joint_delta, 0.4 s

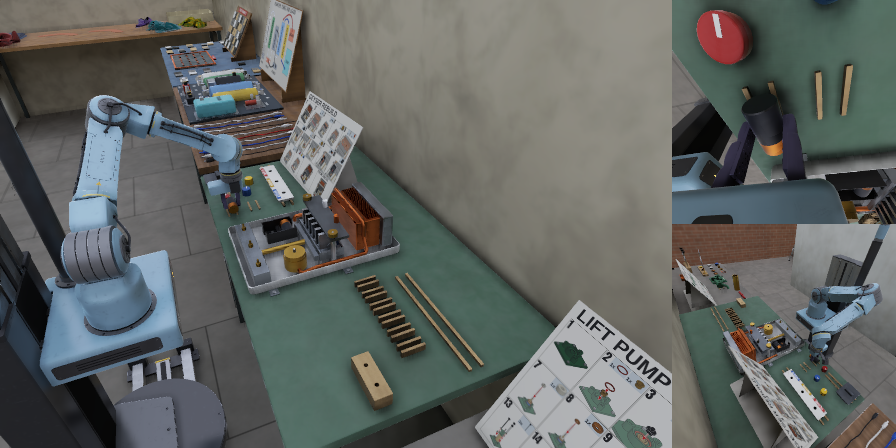R joints -85 61 -65 106 46 72 62, 422 349 35, 0 0 -100, 100 0 0, 32. Torso joints 456. Base. Camera 284 -904 772, 30 77 -57, 92 -38 -3

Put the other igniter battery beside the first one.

R589433480546448490396468 B500500500
